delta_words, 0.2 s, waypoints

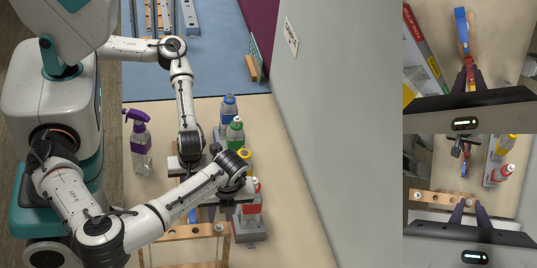R 65 975 737, -3 97 25, 99 0 13, 32. L -19 1175 995, -2 98 19, -99 0 -12, 20. Base. Camera 1241, 1 68 73, 100 -2 0

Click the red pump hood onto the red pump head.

R left 1 down 16 away 1 L right 0 open 16 B500500500
